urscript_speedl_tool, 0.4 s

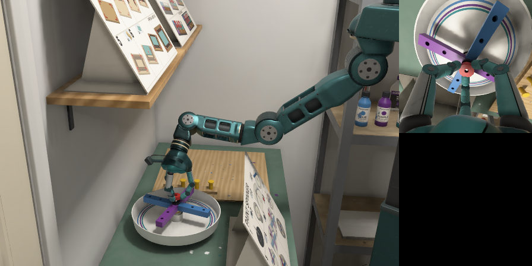R -70 742 1238, -4 99 -11, 44 11 89, 25, tips 0 -19 152, 19 11 151, -19 11 152. Base. Camera 869, 0 39 92, 100 -1 0

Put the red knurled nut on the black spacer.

speedl(in_tool([0.003, 0.002, -0.001, 0.02, 0.21, 1.76]), a=5)
rq_move(238)
set_thumb([-0.003, -0.003, 0.000])
set_index([0.003, 0.000, 0.000])
set_middle([0.000, 0.000, 0.000])
set_base([0.000, 0.000, 0.000])
